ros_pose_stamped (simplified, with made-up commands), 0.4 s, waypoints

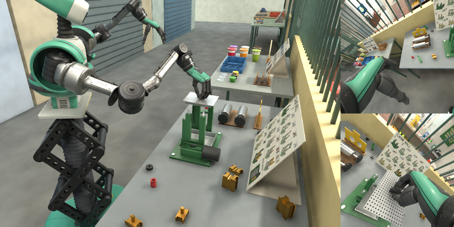R 597 -138 262, 1 -2 -100, 87 -48 1, 7, tips 15 36 124, 21 57 125, 4 57 125, -12 52 122, -28 54 109. L 423 300 425, -1 -1 -100, -100 -8 1, 96, tips 15 12 123, 21 -106 124, 4 -106 125, -13 -107 122, -28 -104 102. Base. Camera 305 -1187 706, 13 89 -44, 99 -14 -1
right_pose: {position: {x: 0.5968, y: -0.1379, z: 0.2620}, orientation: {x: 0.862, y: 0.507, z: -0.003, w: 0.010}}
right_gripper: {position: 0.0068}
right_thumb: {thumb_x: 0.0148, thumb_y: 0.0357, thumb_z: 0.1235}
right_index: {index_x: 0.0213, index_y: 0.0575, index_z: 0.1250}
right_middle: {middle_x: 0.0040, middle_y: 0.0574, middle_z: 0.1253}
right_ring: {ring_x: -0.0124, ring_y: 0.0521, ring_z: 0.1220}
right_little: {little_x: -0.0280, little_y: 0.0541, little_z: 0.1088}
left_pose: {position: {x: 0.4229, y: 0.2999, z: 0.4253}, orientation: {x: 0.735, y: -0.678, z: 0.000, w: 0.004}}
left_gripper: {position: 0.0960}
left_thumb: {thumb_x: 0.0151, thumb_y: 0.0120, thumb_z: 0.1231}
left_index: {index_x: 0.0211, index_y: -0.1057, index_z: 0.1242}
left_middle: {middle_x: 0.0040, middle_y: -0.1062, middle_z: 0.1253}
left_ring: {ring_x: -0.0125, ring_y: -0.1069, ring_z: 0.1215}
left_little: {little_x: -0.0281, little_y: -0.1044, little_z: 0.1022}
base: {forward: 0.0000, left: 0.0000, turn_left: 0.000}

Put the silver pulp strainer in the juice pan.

right_pose: {position: {x: 0.5969, y: -0.1374, z: 0.1025}, orientation: {x: 0.858, y: 0.513, z: 0.001, w: 0.019}}
right_gripper: {position: 0.0000}
right_thumb: {thumb_x: 0.0158, thumb_y: 0.0527, thumb_z: 0.1174}
right_index: {index_x: 0.0205, index_y: 0.0477, index_z: 0.1212}
right_middle: {middle_x: 0.0045, middle_y: 0.0497, middle_z: 0.1216}
right_ring: {ring_x: -0.0124, ring_y: 0.0529, ring_z: 0.1220}
left_pose: {position: {x: 0.4227, y: 0.2997, z: 0.4254}, orientation: {x: 0.735, y: -0.678, z: 0.000, w: 0.004}}
